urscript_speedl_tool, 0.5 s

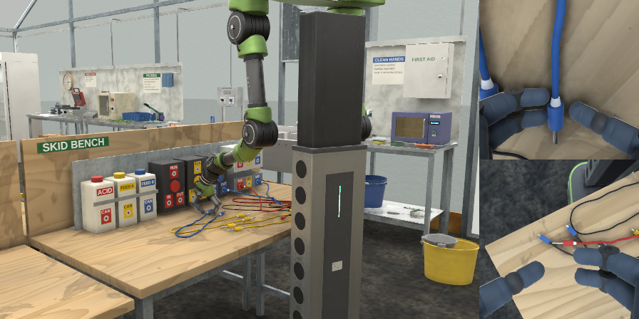R 426 342 2092, 12 97 -23, -88 0 -48, 27, tips 0 -23 130, 12 22 130, -12 22 130. L -140 544 1906, 9 99 10, -96 6 29, 19, tips 0 18 129, 12 -18 131, -12 -18 131. Base. Camera 546, 0 16 99, 100 0 0

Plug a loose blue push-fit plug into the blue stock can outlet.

speedl(in_tool([0.001, 0.000, 0.000, 0.00, 0.00, 0.00]), a=5) # right
rq_move(200) # right
set_thumb([0.000, 0.000, 0.000]) # right
set_index([0.000, 0.000, 0.000]) # right
set_middle([0.000, 0.000, 0.000]) # right
speedl(in_tool([0.003, 0.000, 0.015, 0.00, -0.01, 0.00]), a=5) # left
rq_move(237) # left
set_thumb([0.000, -0.002, 0.000]) # left
set_index([0.000, 0.016, -0.001]) # left
set_middle([0.000, 0.005, -0.001]) # left
set_base([0.000, 0.000, 0.000])
